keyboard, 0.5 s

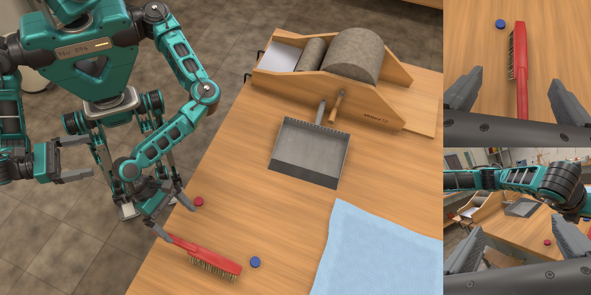R -355 734 461, 96 7 26, 26 4 -96, 94. L -117 861 323, 58 72 -39, -54 -3 -84, 94. Camera 1816, 0 83 55, 100 0 0

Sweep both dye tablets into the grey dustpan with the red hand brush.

L> d7 f46 s27 i3 q8 j2
